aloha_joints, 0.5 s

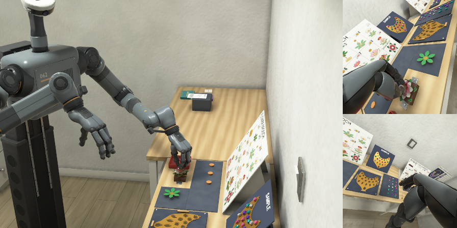R joints 31 67 -17 131 54 -90 52, 539 -238 357, 0 0 -100, 100 0 0, 96, tips 17 -13 122, 29 106 123, 6 107 125, -18 107 121. L joints 5 40 -26 109 24 -60 27, 547 245 65, -2 0 -100, -98 18 2, 4, tips 16 -36 124, 24 -57 125, 6 -57 125, -13 -42 58. Torso joints 738. Base. Camera 1413 -1120 967, -51 77 -38, 84 55 -2
[0.091, 0.707, -0.451, 1.894, 0.411, -1.044, 0.463, 0.04, 0.016, -0.036, 0.124, 0.024, -0.057, 0.125, 0.006, -0.057, 0.125, -0.013, -0.042, 0.058, 0.535, 1.165, -0.302, 2.288, 0.941, -1.573, 0.911, 1.00, 0.017, -0.013, 0.122, 0.029, 0.106, 0.123, 0.006, 0.107, 0.125, -0.018, 0.107, 0.121, 0.738, 0.000, 0.000, 0.000]

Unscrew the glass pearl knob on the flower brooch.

[0.215, 0.246, -0.436, 1.627, -0.322, -1.655, 1.432, 0.00, 0.017, -0.045, 0.121, 0.024, -0.053, 0.123, 0.006, -0.054, 0.123, -0.013, -0.042, 0.058, 0.538, 1.164, -0.304, 2.287, 0.941, -1.573, 0.912, 1.00, 0.017, -0.013, 0.122, 0.029, 0.106, 0.124, 0.006, 0.107, 0.125, -0.018, 0.107, 0.121, 0.737, 0.000, 0.000, 0.000]
